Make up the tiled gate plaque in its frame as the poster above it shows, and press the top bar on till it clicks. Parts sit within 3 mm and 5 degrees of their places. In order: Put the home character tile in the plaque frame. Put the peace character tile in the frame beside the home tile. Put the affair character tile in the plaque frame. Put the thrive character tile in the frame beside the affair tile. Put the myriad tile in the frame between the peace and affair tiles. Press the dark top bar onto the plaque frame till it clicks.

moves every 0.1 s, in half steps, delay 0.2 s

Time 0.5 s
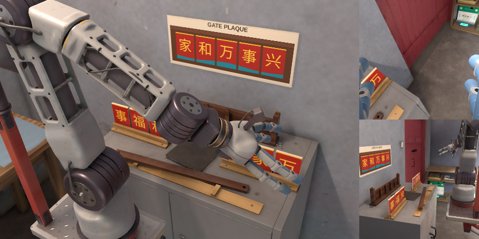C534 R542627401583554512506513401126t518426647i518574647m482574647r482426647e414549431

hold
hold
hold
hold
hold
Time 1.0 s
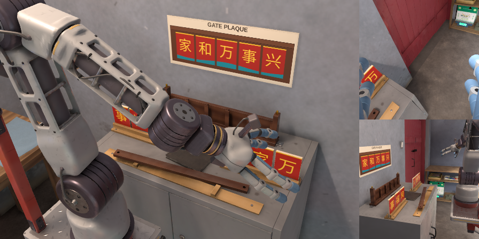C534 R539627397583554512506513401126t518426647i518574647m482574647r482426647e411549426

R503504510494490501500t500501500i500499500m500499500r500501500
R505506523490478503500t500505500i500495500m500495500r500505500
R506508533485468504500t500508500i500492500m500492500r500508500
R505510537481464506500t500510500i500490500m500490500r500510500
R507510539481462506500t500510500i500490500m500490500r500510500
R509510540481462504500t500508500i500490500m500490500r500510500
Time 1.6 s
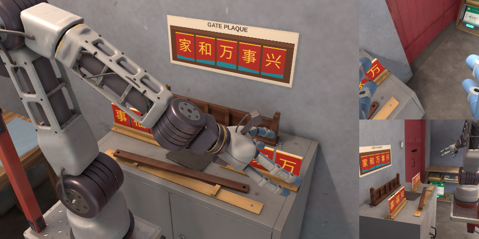C534 R540628402580556519519507402121t518431647i518568647m482568647r482432647e413548425

R509510540481462504500t500506500i500490500m500490500r500510500
R509512540481462504500t500505500i500489500m500489500r500511500
R509512540481462504500t500506500i500489500m500489500r500511500
R507512539481462504500t500507500i500489500m500489500r500511500
R509512540481462504500t500508500i500489500m500489500r500511500
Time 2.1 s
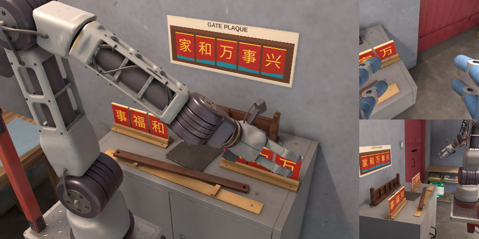C534 R542631412569564534551491414092t518444647i518552647m482552647r482448647e419547421

R509514542481462504500t500508500i500489500m500489500r500511500
R509514542483462504500t500508500i500489500m500489500r500511500
R507512539484462502500t500508500i500489500m500489500r500511500
R509514540482462502500t500508500i500488500m500488500r500512500
R509514542482462502500t500509500i500488500m500488500r500512500
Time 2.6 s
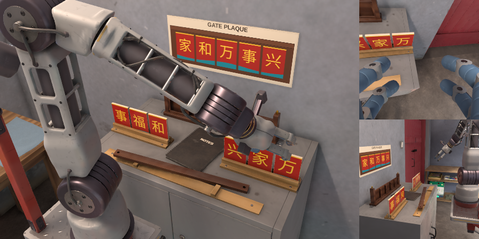C534 R543635424553573544577480439064t518456647i518536647m482536647r482464647e428547417

R509516542481462504500t500510499i500494499m500494499r500506499
R509516542481464504500t500511499i500496499m500496499r500504499
R510518542482464502500t500511500i500498500m500498500
R509518542482462502500t500503499i500492498m500492498r500508498
R509520542482462502500t500515495i500474490m500474490r500526490
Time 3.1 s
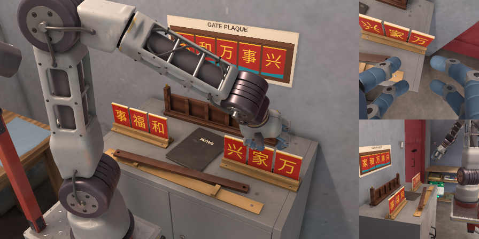C534 R545639435535582546593475473035t518471646i518522646m482522646r482478646e437547416

R508520543482462502500t500502500i500501500m500501500r500499500
R510520544482462502500t500505499i500497499m500497499r500503499
R508520543482462502500t500496503i500514505m500513505r500487505
R508522543480462501500
R508522543480464499500
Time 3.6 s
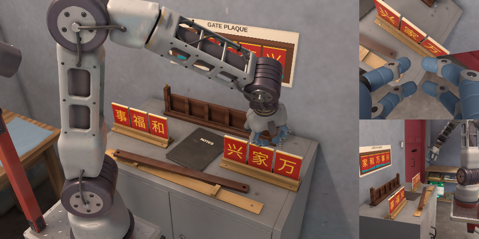C534 R547644446519590540596475510015t518482645i518512644m482513644r482487644e449548417

R508524543482464500500
R508524543482464502500
R510524546480464501500r500499500
R508524545480462499500
R508526545480462499500
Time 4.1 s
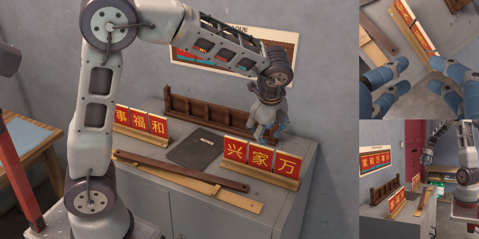C534 R549651457507596528587480546025t518479647i518521647m482520647r482480647e460551422

R508526545480464499500
R508526545478464499500
R508526545478466499500
R507524539482470500500
R504518529488478500500
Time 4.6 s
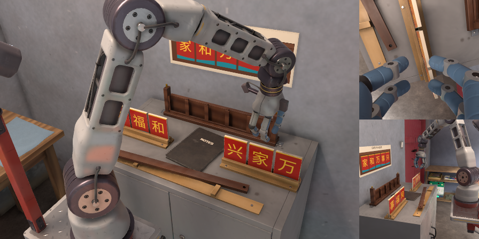C534 R551657469501599510566492575026t518479647i518521647m482520647r482479647e470555431

R502508514494488499500
hold
hold
hold
R496514499
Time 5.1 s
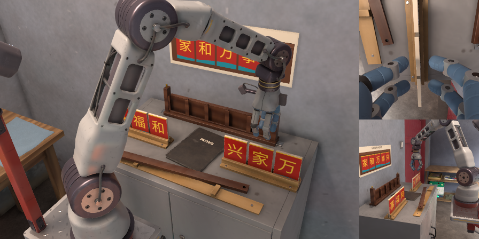C534 R552661475500600500552500585026t518479647i518521647m482520647r482479647e474558437

R492530501500498500500t500503500i500498500m500497500r500502500
R492548503t500506500i500495500m500494500r500505500
R494556501i500495500r500505500
R498560502t500506500i500495500m500494500r500505500
R498554500t500506500i500495500m500494500r500505500
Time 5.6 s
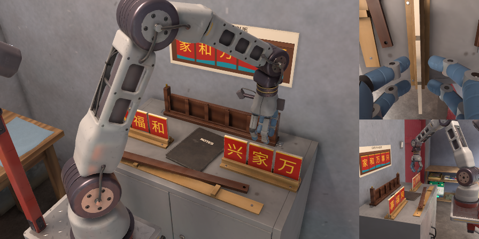C534 R550667475500600500552500586021t518482647i518519647m482518647r482481647e475559438

R500536500i500495500r500505500
R500518500t500502499i500498499m500497499r500502499
R500506500t500507497i500490496m500489495r500510496
Rt500512494i500483492m500482491r500517492
Rt500517492i500477489m500476488r500523489
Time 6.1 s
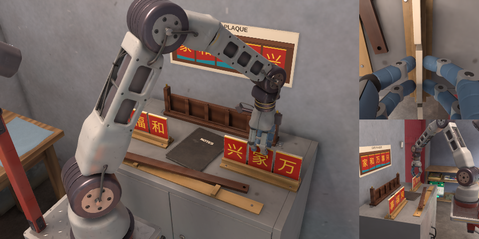C534 R550678475500600500552500586007t518489647i518512647m482511647r482488647e480561440

Rt500517491i500477488m500475487r500523488
R500498500m500476487
R500488500t500515492i500479489m500478488r500521489
R500472500i500480490m500478489r500520490
R500444500t500515493m500479489
R501420504
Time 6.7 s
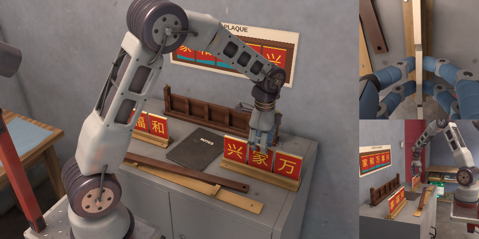C534 R550677475500600500551500586002t518491646i518510645m482509646r482490645e479561440

R510404517
R518402533t500514493i500481490r500519490
R518406547m500480490r500519491
R506414557
R478440574t500513493i500482491m500481490r500518491
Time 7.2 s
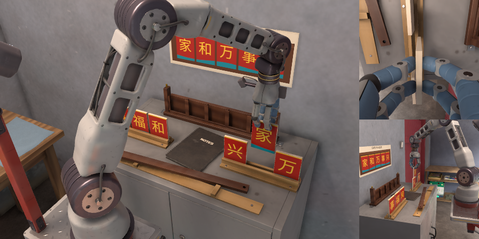C534 R552655480500600500551500586002t518491646i518510645m482509646r482490645e474558438

R452466584t500513494m500481491
R436486588
R430494585
R426500585
R428500585
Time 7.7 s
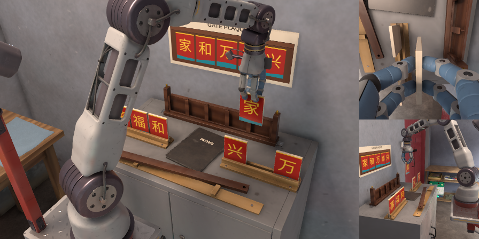C534 R543644500500600500552500586002t518491646i518510645m482509646r482490645e469558444

R428500585
R428500587
R428500587t500512494i500483492m500482491r500517492
R428500585
R428498585
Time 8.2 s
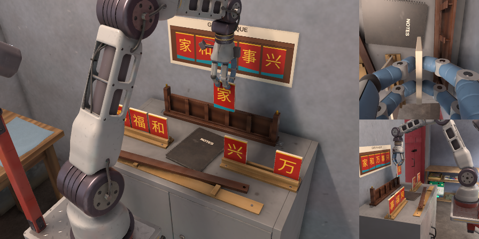C534 R523644523500600500552500586003t518491646i518510645m482509646r482490645e463558452

R428500585
R428498585
R428498585
R428498587
R428500585
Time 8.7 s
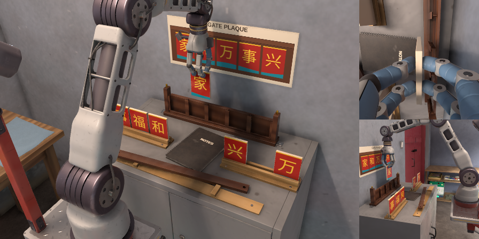C534 R504644545500600500552500586003t518491646i518510645m482509646r482490645e459561463

R431500579
R440500571
R457500553
R473498533
R488498515
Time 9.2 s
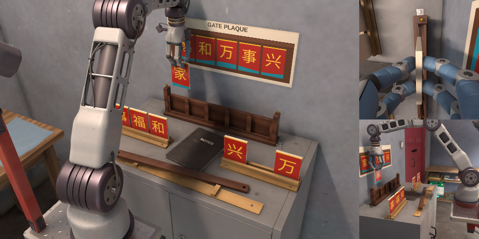C534 R487644566500600500551500586003t518491646i518510645m482509646r482490645e454568476

hold
R500500500
hold
R500502498
R500514498500498500500
R500528498502494500500
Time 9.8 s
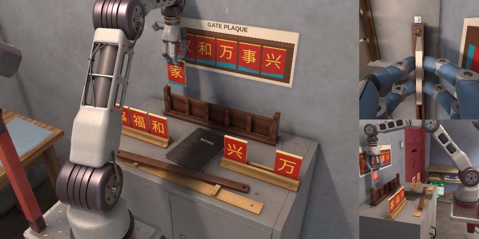C534 R484644569500600500551500586003t518491646i518510645m482509646r482490645e453570479

R500548498
R500560498500498500500
R500554500
R500538500
R500540500
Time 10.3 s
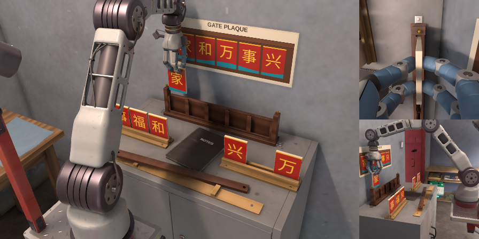C534 R484653568500600500549500587003t518491646i518510645m482509646r482490645e454571480

R500554500r500518491
R500564500
R500564500
R500558500
R500544500
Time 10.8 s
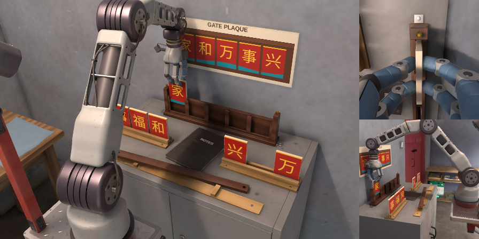C534 R484667568500600500549500587003t518491646i518510645m482509646r482490645e455573483

R500528500
R500516500
R500508500
hold
Rt500513494i500482491
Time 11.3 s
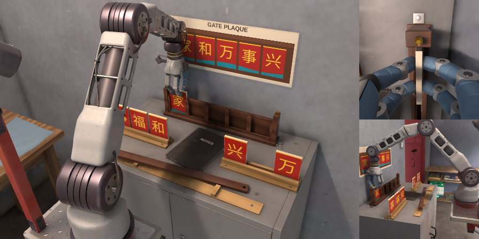C534 R484677568500600500549500587003t518491646i518510645m482509646r482490645e456576486

hold
Rt500510495i500486493m500486493r500514493
R500502500t500503499i500495498m500495498r500505498
R500500500t500499500i500501500m500501500r500499500
R500498500
R500494500t500499500
R500482500i500501500m500501500r500499500
R498468498t500497500i500503500m500503500r500497500
R495452489t500493500i500507500m500508500r500493500
R489444474t500493500m500507500
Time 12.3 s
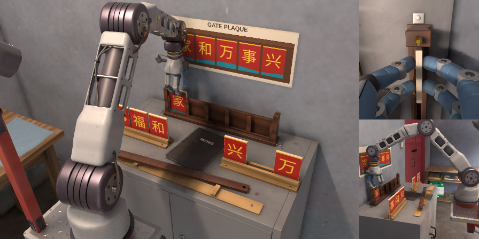C534 R484676568500600500549500587007t518489646i518512646m482511646r482488646e455576485

R477456446500502500500
R464478422i500502501r500498501
R458494408
R458504406
R458508406
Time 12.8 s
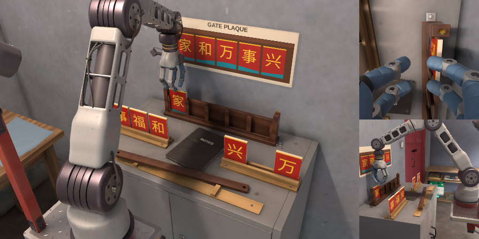C534 R480665558500600501550499587021t518482646i518519646m482518646r482481646e451566474

R458508408498502502500
R461506414
R468508427498502500500
R477506448
R486502468500502500500
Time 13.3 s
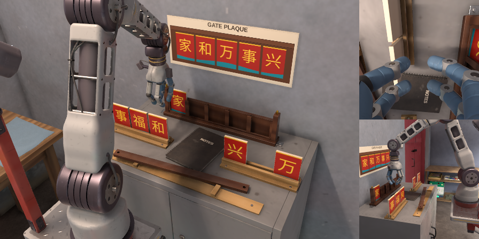C534 R469667534500600500551500586022t518481646i518519647m482519646r482481647e444555456

R494502485
hold
hold
hold
R500518500t500501500i500498500m500499500r500502500
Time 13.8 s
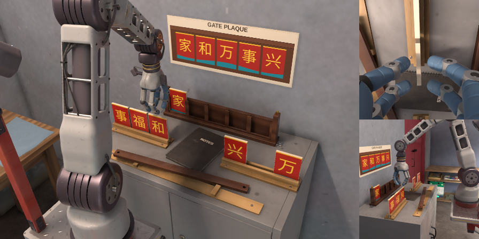C534 R465667526500600501552499586022t518481646i518519647m482519646r482481647e441552450

R500536500t500504500i500494500m500495500r500505500
R500546500t500504500r500505500
R500542500t500504500i500494500m500495500r500505500
R502532500t500504500i500495500m500495500r500505500
R500518500t500504500m500496500r500504500
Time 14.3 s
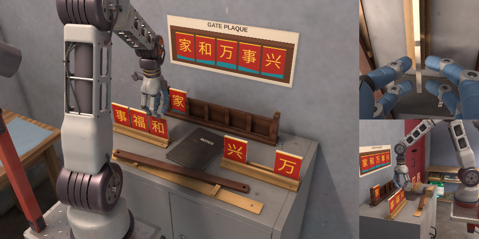C534 R465673526500600500552500586014t518485646i518515647m482515646r482485647e442554453

R500508500t500504498i500492497m500493497r500508497
Rt500516492i500475487m500476488r500525487
Rt500526485i500463475m500464476r500537475
Rt500526485i500464475m500464476r500536475
R500498500t500524486i500466477m500466478r500535477
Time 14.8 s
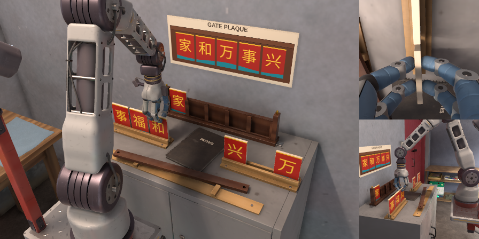C534 R465678526500600500552500586003t518489645i518509646m482510646r482491646e443555456

R500488500t500522487i500467478m500468479r500533479
R500472500t500521488i500468479m500469481r500532480
R500448502i500468480r500531481
R503426505i500469480m500470481
R512410518
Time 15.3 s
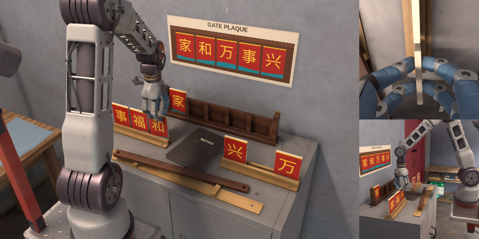C534 R465676526500600500552500586002t518491645i518508646m482509645r482491645e443554454

R522406533
R536414547
R549426555
R566450563
R578472565
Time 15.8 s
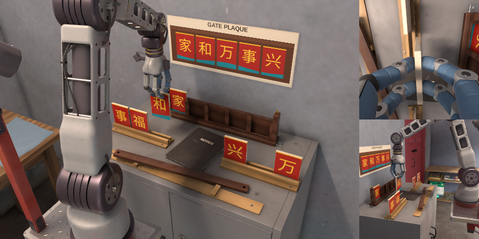C534 R470654532500600501552499586002t518491645i518508646m482509645r482491645e442552449

R586490566
R588496562500500500500
R583500558
R574500552
R553500538t500520489i500469481m500470482r500530482
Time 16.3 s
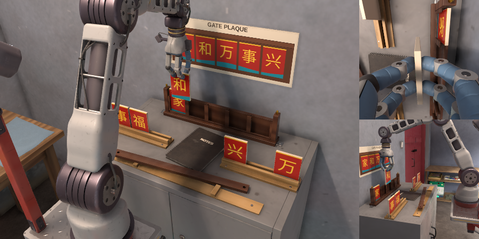C534 R490647549500600500552500586002t518491645i518508646m482509645r482491645e453561464

R533500523
R515498510
hold
Rm500471482
Ri500470481
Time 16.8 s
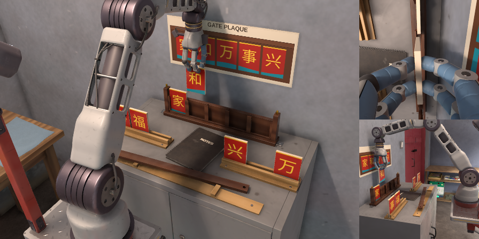C534 R503647558500600500552500586002t518491645i518508646m482509645r482491645e460568474

R500502500
R500514498502502498500
R503528496
R503536496
R502538498
R500534498
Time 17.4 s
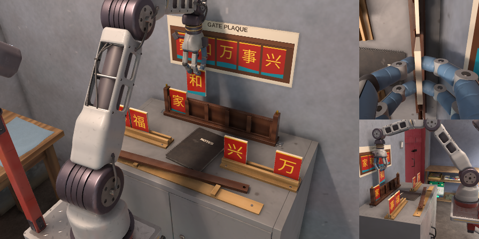C534 R503650557501600501552499585002t518491645i518508646m482509645r482491645e460568473

R500532500
R500542500
R500554500
R500564500
R500566502
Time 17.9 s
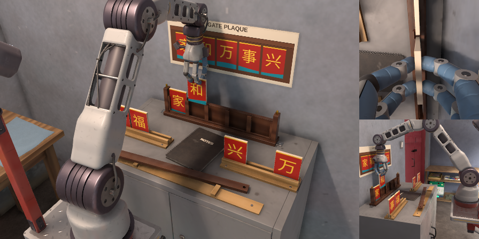C534 R503660557500600501552499585002t518491645i518508646m482509645r482491645e461570475

R498556500
R498544500
R500530500
R500518500
hold
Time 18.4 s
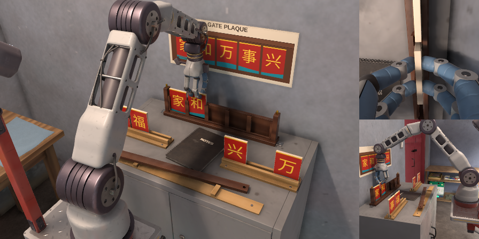C534 R503675557500600501552499585002t518491645i518508646m482509645r482491645e463573479

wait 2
R500502500t500511495i500483492m500484492r500516492
R500500500t499500500i500499500m500499500r500501500
R500498500t500499500i500501500m500501500r500499500
R500494500
R500480500t500500499i500500499m500500499r500500499
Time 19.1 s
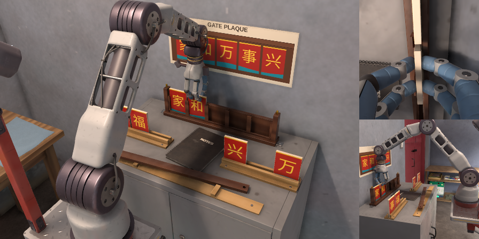C534 R503677557501600501552499585004t518489646i518509646m482510646r482490646e463574479

R498464500t500499499i500500499m500500499r500500499
R482448498t500495500i500504500m500504500r500496500
R462442497t500493501i500508501m500507501r500493501
R431458491t500495501r500493501
R407480489m500504501
